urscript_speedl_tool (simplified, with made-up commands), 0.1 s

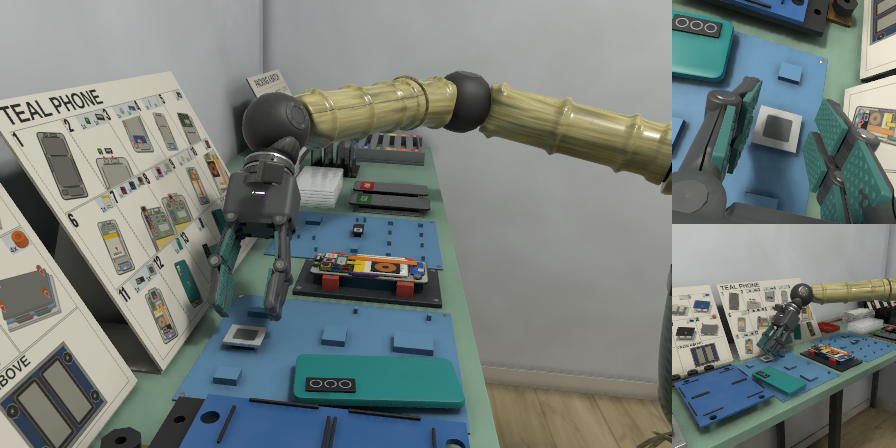R -86 286 547, -6 71 -70, -99 3 12, 47. Camera 338, 1 34 94, 100 -4 0

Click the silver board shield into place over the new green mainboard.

speedl(in_tool([0.000, 0.000, 0.000, 0.00, 0.00, 0.00]), a=5)
rq_move(148)
